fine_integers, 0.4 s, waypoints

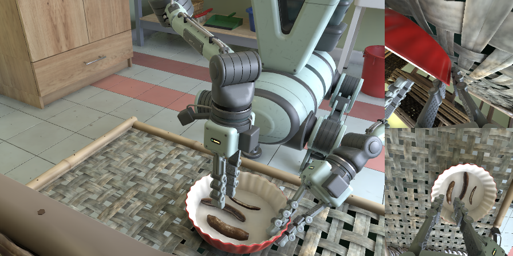R 622 67 472, 0 0 -100, -99 10 0, 26. L 583 174 388, 76 -37 -54, -7 77 -63, 13. Camera 1060 247 896, -74 -43 -52, -51 86 2
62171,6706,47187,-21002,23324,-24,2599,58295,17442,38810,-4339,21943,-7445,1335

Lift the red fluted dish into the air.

62154,6707,47230,-20996,23318,-34,2600,58269,17386,41330,-4912,21725,-8303,0
